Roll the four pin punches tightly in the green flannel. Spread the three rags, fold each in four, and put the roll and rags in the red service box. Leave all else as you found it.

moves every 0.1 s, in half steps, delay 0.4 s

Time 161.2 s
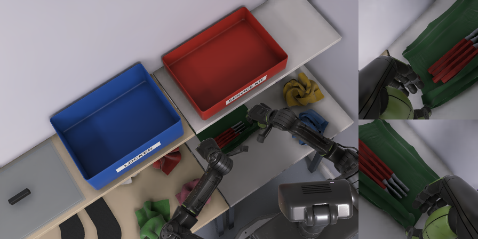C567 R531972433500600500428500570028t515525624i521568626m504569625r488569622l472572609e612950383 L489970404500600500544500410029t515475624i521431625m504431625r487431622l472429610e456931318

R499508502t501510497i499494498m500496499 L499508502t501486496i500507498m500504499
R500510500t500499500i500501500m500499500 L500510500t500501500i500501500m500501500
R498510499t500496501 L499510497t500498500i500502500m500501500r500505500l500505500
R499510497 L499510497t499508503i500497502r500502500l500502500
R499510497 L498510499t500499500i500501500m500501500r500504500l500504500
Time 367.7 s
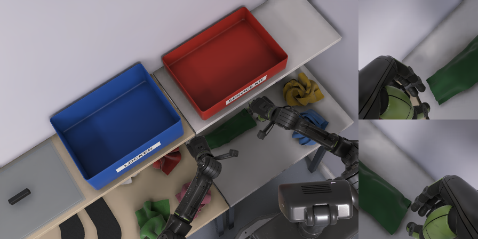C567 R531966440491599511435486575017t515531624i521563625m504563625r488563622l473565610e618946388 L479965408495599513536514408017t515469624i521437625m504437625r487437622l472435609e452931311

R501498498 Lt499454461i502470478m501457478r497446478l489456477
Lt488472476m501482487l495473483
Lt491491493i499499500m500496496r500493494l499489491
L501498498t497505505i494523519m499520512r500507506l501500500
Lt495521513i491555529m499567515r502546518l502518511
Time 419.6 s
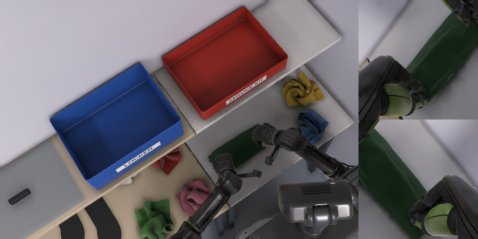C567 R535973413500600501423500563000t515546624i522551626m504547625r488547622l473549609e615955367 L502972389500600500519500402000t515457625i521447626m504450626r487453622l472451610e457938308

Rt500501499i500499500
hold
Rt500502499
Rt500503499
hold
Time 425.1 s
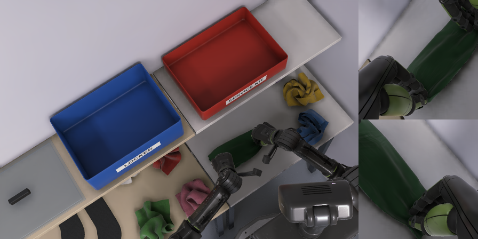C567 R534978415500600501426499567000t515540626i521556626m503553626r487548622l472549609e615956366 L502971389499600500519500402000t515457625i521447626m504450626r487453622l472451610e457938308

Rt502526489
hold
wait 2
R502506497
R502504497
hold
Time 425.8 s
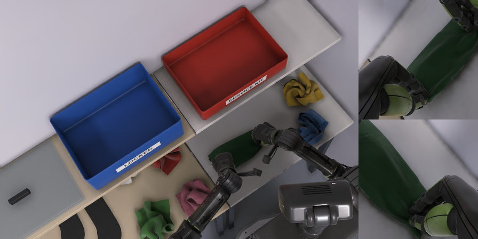C567 R535978415500600500426499567000t515542625i522554626m504551626r487547621l472549609e615956366 L502971389499600500519500402000t515457625i521447626m504450626r487453622l472451610e457938308

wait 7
R501498498
R501492498498498499500
R499482497500496500500
R498474499500496500500
R500476500500496500500
R500482500
R500490500
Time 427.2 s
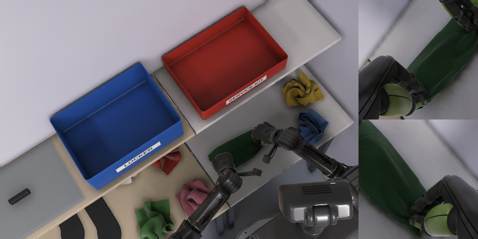C567 R535977415500600500425500567000t515543625i522554626m504551626r487547621l472549609e615956366 L502971389499600500519500402000t515457625i521447626m504450626r487453622l472451610e457938308

hold
hold
hold
R496492503498500499500 L495492504498500499500
R493486508497500498500 L491484511497500496500
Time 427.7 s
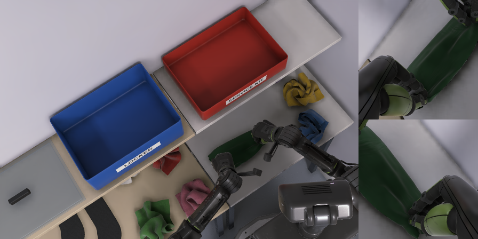C567 R534973416500600500424500565000t515543625i522554626m504551626r487547621l472549609e614955369 L502971389499600500519500402000t515457625i521447626m504450626r487453622l472451610e457938308

R489480515494500499500 L488476518496500495500
R489476519494500499500 L485470523494500494500
R488476521492500498500 L483470527492500493500
R486478522492500498500 L483472527494500494500
R485480523493500496500 L482478529494498494500
R485482523490500497500 L478482531492498493500
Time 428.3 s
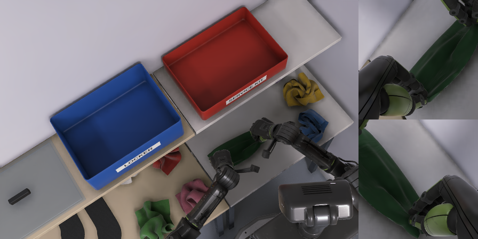C567 R533970418501600497424503564000t515543625i522554626m504551626r487547621l472549609e611955372 L501968392501600498519497402000t515457625i521447626m504450626r487453622l472451610e457936311

R484484525490500497500 L477484533493500492500
R483488527490500497500 L476488535493500492500
R482490529490502497500 L476492535492500493500e499478527
R482494529490502497500 L478494536494498494500
R483498527490500497500 L477500533494498494500
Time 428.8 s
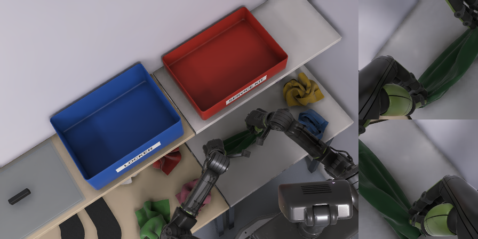C567 R529965424504599489424510564000t515543625i522554626m504551626r487547621l472549609e602952382 L495962400508599490519489403000t515457625i521447626m504450626r487453622l472451610e456931318

R483502527490500497500 L478504531492500493500
R483504527490502497500 L479506534494500494500
R483506527491502495500 L479510534494498494500
R483508527493500496500 L477512533492498493500
R482512524493500496500e481476526 L478516531492500493500
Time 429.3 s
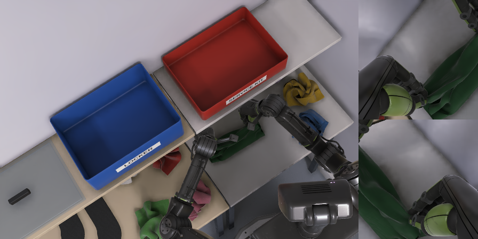C567 R524964431507598480425518563000t515543625i522554626m504551626r487547621l472549609e594947390 L489960409514598484519482404000t515457625i521447626m504450626r487453622l472451610e456926325

R483514522491502495500e487472532 L481518530493500496500
R486514524492502493500 L482520529490498497500
R487518523492502493500 L482522529490498497500
R485520519494500494500e478472522 L483526527490500497500
R485522519494500494500e483468527 L484528525490500497500
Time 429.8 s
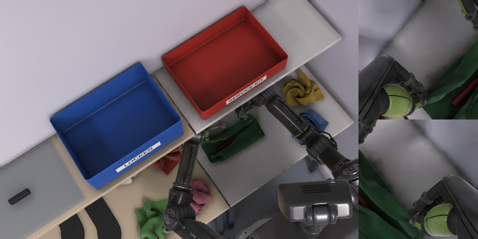C567 R519966439511595471426527561000t515543625i522554626m504551626r487547621l472549609e587941396 L483963418520595477518473405000t515456625i521447626m504449626r487453622l472451610e460923334

R489522519494500494500e478472522 L486528522492500498500
R490518513496500495500 L489524515494500499500
R492512507 L492516509
L496508503
R501498498500500500500 L499500497500500500500
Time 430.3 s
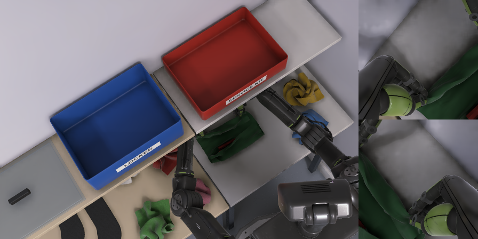C567 R515972445517592464428536560000t515543625i522554626m504551626r487547621l472549609e582934403 L478970427524592468517463409000t515456625i521447626m504449626r487453622l472451610e468917345

hold
R501498498
hold
hold
hold
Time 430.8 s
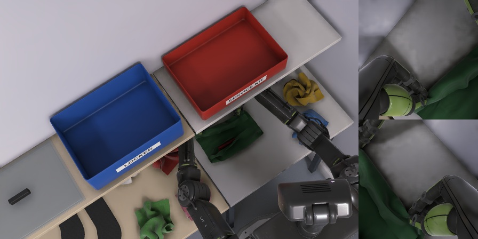C567 R513976448519590461430540558000t515543625i522554626m504551626r487547621l472549609e579931404 L476975430525590464517459410000t515456625i521447626m504449626r487453622l472451610e473914350

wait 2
Rt502520492i498488495m501494497r500501501l500501501 Lt502481492i499512495m501506496r500499500l500499500
Rt501508496i499496497m500501498r500507501l498506501 Lt501493496i500504498m500499498r500493500l498493501
Rt500494499i499505499m500508499r500511500l501509500 L500496496t500507499i500494499m500491499r500488500l500487500
Rt500488500i499508500m500510500r500514500l500513500 Lt500512500i500491499m500489499l501487500
Rt500486501i499508500m500510501 Lt499515501m500490500r500491500l501490500
Rt500491501i500505500m500505501l500507500 Lt500509501m500495500r500495500l501495499
Rt500497500m500501500 Lt500503500m500499500
hold
Ri500499500 Lr500499500
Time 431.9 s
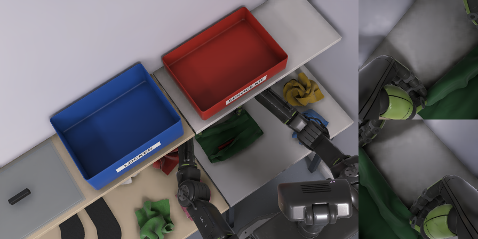C567 R513976448519590461430540558000t515542623i521556625m504556624r487555622l472555609e579931404 L476975430525590464517459410000t515458623i521446625m504445625r487445622l471442610e473914350

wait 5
R501490498 L500492496
R500484500502502501500 L499486497503498502500
R501476503505502503500 L497478498505498503500
R502472501506502501500 L498474499505498503500
R502474501506502501500 L498474499505498503500
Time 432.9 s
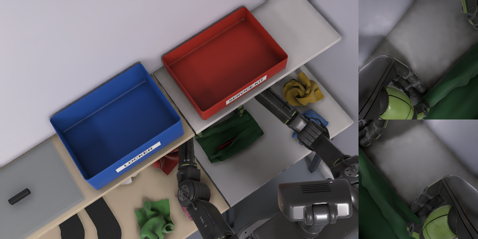C567 R513976448519590461430540558016t515531624i521562625m504562625r487563622l472564609e579931404 L476975430525590464517459410016t515469624i521438625m504438625r487437622l473435609e473914350

R502482501 L499480497503500502500
R500490500 L500490496502500501500
hold
hold
R502498497502500501500
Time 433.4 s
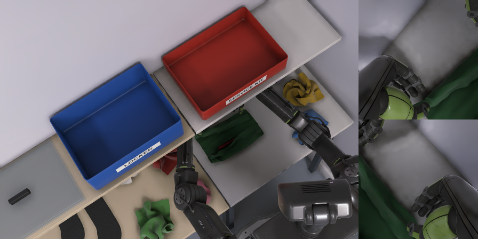C567 R513971449518592464430537561016t515531624i521562625m504562625r487563622l472564609e580931405 L475971431524592467519463409016t515469624i521438625m504438625r487437622l473435609e469914347

hold
hold
R506494494503502502500t500494500i500507500m500506500r500506500l500506500 L503492490504498505500t500507500i500493500m500493500r500493500l500494500
R512490486509502505500t500490500i500510500m500510500r500510500l500510500 L507488479509496508500t500510500i500490500m500490500r500490500l500490500
R522486478516504509500 L513484464515492511500
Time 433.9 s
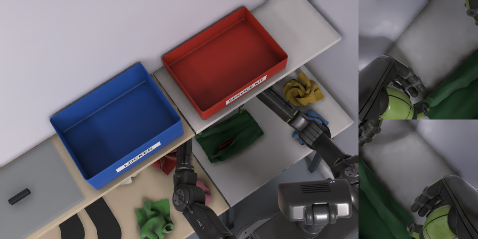C567 R513969449517592465430536561016t515531624i521562625m504562625r487563622l472564609e580931405 L475969430523592468520464409016t515469624i521438625m504438625r487437622l473435609e469915347

R528482474520504509500t500495500 L516480454520490513500e458532440
R530482471520504509500 L520482452521490516500
R531484469520506509500 L522484453519490515500
R532490467520506509500 L523490451517490514500
R530494466520506509500 L524492449517492514500
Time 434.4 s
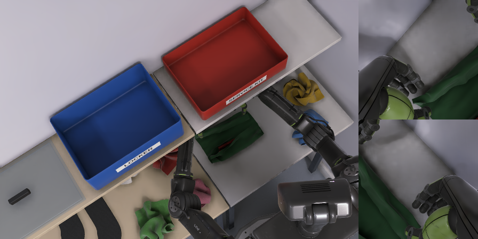C567 R516968447513595471430529565032t515523624i521570625m504571625r487571622l472573609e586935402 L476967427519595475524471407033t515477624i521429625m504429625r487429622l473427609e463920340

R532498463520506509500 L527496448515492513500
R533500461520506509500 L526498450515490513500
R527500469517506507500 L521500459512492511500
R519500478511504504500 L517500470508494507500
R509498489 L508500486503496504500
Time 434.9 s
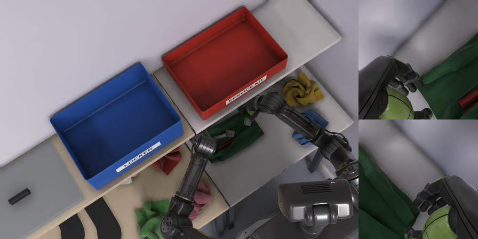C567 R523965441503599488431511572036t515521624i521572625m504572625r487572622l472574609e601944394 L481964416507599493535491407036t515479624i521428625m504428625r487427622l473425609e456927324

hold
R499498497500500500500
L499498497
Rt500505500i500495500m500495500r500494500l500495500 L502498497502502501500t500497500i500503500m500503500r500503500l500503500
R501498498 L509500500502506501500t500495500i500502500m500501500
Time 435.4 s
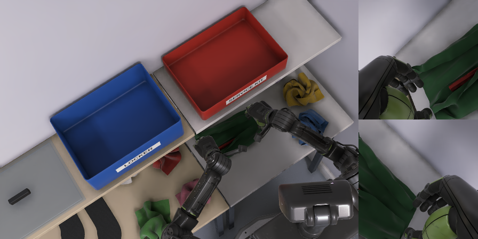C567 R530965433496600503435495576036t515521624i521572625m504572625r487573622l472574609e611949385 L487964405498600505542505410036t515479624i521428625m504428625r487427622l473425609e457933317

R501498503t500505500i500495500m500495500r500494500l500495500 L517502507500512500500t500497500i500503500m500503500
R502498505500498500500t500501500i500499500m500499500l500497500 L526504515500518500500t500494499i500503500e501494514
R501498507500496500500t500508498i500496499m500498499 L535506520500524500500t500501500i500499500m501500500e502492517
R501500507t500503499i500498499 L538508519501526498500t500493499i500503500m500502500e506496517
R500500504502498501500t501510498i500494499m500497499 L538506519501524498500t500502501i500499500m500501500e508496518
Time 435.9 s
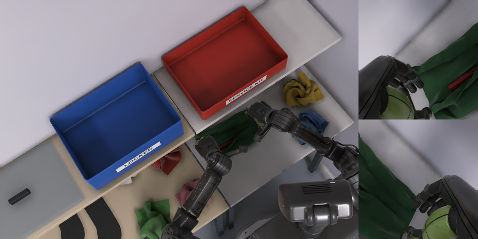C567 R530965433496600503435495576029t515525624i521568625m504569625r487568622l472571609e611949385 L487965406497600505540506409032t515476624i521430625m504430625r487429622l472427609e457933317

R500502500t500496501i500502501m500501501 L536508518500524500500m500501500
R498502499501500498500t500504499i500498500m500499500 L534506517500522500500i500499500m500499500
R498504499t499495502i500503501m500500501 L527508513501518498500
R498504499i500501500 L519512511501514498500
R498506499 L512512507500508500500
